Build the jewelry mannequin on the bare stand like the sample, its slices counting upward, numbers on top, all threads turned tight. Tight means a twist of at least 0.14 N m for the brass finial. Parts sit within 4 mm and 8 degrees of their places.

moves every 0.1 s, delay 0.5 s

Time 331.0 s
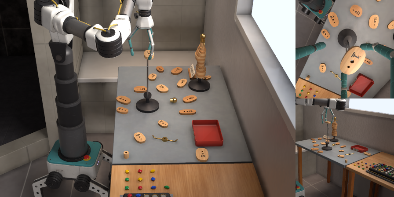C533 R497740726499600501600501503090t500442700i542523700m458522700e463685643

R499501501
R499503501
R499505501
R499505502
R499505502
R499505502
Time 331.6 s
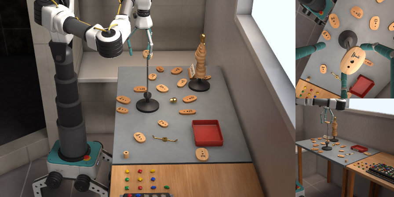C533 R497741727499600501600501503090t500442700i542523700m458522700e463685643

R499505501
R499505501
hold
hold
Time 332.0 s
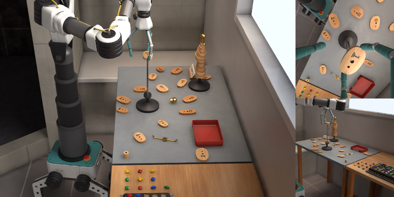C533 R497742727499600501600501503090t500442700i542523700m458522700e463686643

hold
hold
R499505501
R499511501
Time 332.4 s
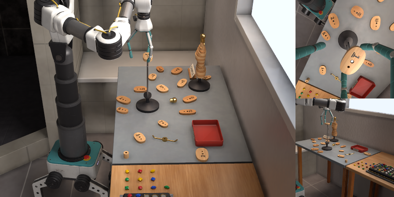C533 R497745727499600501600501503090t500442700i542523700m458522700e463688643

R499520501
R499525501
R499529502499500499500
R498532502499500497500
R497537501500500492500
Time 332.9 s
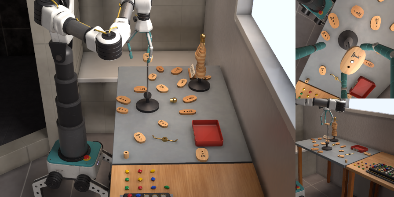C533 R497745727499600501600501503090t500442700i542523700m458522700e463688643

R496541501501501486500e482524488
R494544500501501483500
R494545501501500483500
R495546502500500487500
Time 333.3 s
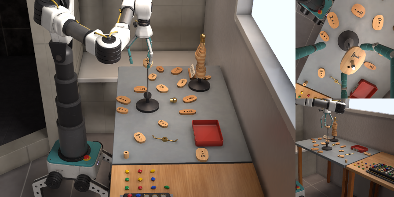C533 R497754727499600501600501503090t500442700i542523700m458522700e462693643

R497546502
R498547502500500497500
R499546501e489520501
R499541501
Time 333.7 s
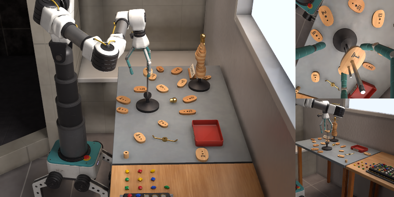C533 R497770727514599501599486502090t500442700i542523700m458522700e455704640

R499533501
R499523502
R499514501
hold
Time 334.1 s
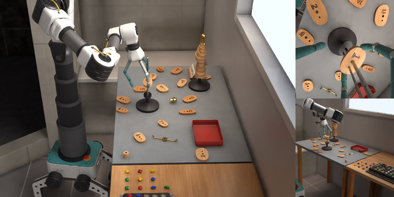C533 R497787727523597501597477502090t500442700i542524700m458523700e451714640

hold
hold
Ri497499500m503500500
R498499501i499500500m501500500
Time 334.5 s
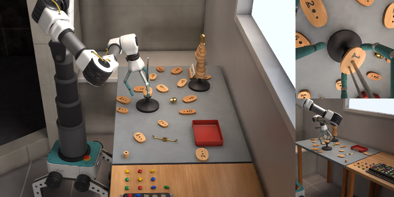C533 R497798727523597501597477502090t500442700i542524700m458523700e449718641

Rt500499500i500501500m500501500
R497499501t500498500i500501500m500501500
Rt500497500i501501500m499501500
R497499501t500497500i501501500m499501500
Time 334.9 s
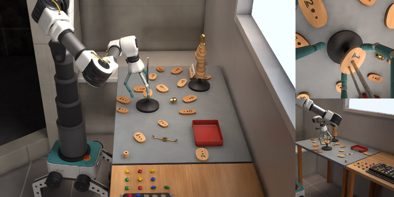C533 R497799727523597501597477502090t500442700i542524700m458523700e449718641

R494497501t500494500i506503500m494503500
R488494501500499500500t500496500i508505500m491506500
R480487502499494501500t500499500m493505500
R472481503497488503500t500502500
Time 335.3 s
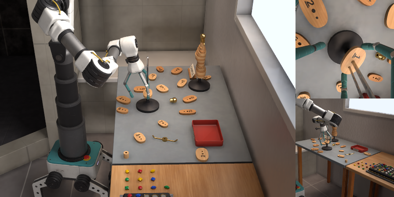C533 R496799727523597501597477502094t500441700i545525700m456524700e449718641

R466480504495480505500t500503500e504484494
R461484506494473507500e507483496
R460493508494469508500e508486500
R460501510495468509500
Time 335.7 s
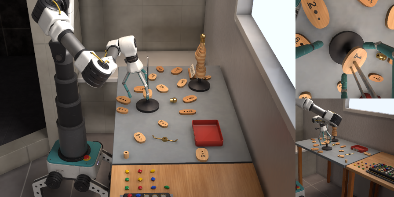C533 R494798727523597501597477503109t500435700i551529700m448529700e448718640

R463510512495468509500
R467518514496468509500
R476525513497471508500
R484529510499476507500
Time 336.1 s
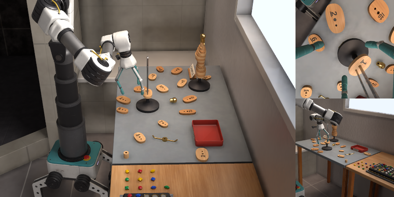C533 R483793728518598501596482523109t500438700i553530700m447530700e449714639

R492526507499483505500
R497519504500489503500
R499511502500494501500
R499504501
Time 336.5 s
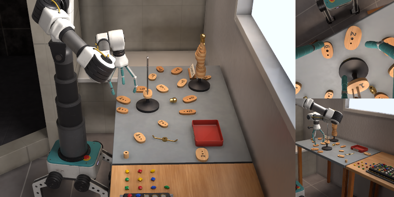C533 R470795732508600500580494559109t500438700i553530700m447530700e453713642

hold
hold
R499504501
R499510502
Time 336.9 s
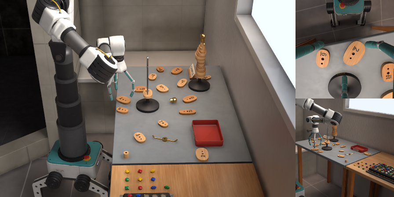C533 R465805734501600500564500577109t500438700i553530700m447530700e454716645

R499519502e498506502
R500524502500501500500
R500523501
R500517501
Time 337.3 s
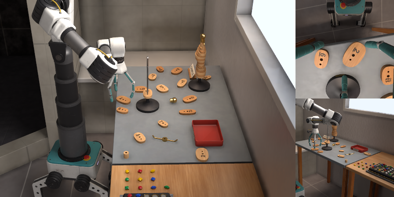C533 R465806734500600500562500578109t500438700i553530700m447530700e454716645

R499510501
hold
hold
hold
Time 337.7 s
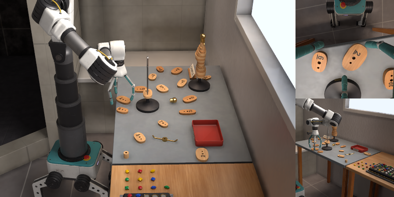C533 R465813734500600500563500578109t500438700i553530700m447530700e453720647

Ri490495500m511495500
hold
hold
Ri493497499m507496499
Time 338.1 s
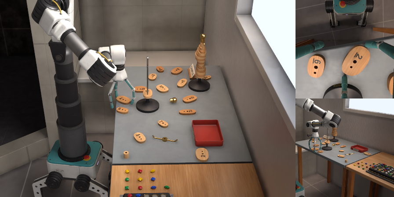C533 R465816734500600500563500578109t500438700i553530700m447530700e453721647

Ri489495499m510495498
Ri485494499m513495498
Ri482495499m516497498
Ri478496498m519499499
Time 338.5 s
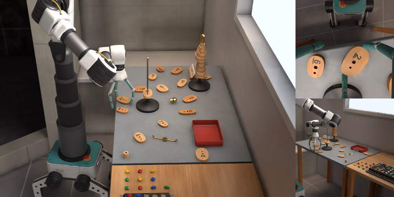C533 R465816734500600500563500578100t500438700i547526700m453526700e453721647

Ri476498498m522500499
R499499501
hold
hold
